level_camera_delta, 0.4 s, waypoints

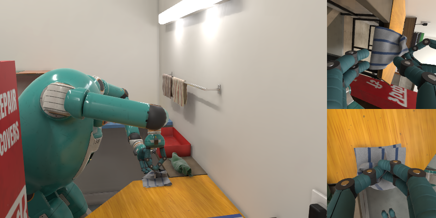R -36 504 1318, 4 96 -26, -99 -1 -17, 0, tips 0 -5 143, 12 2 143, -12 8 145. L -70 554 1462, 38 34 -86, 15 -94 -31, 40, tips 0 29 146, 12 -29 147, -12 -28 147. Base. Camera 1276, 0 18 98, 100 0 0

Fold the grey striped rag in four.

R502512489509499501501t500511495i500495498m500489496 L500500500500500500499t500500500i500500500m500500500 B500500500
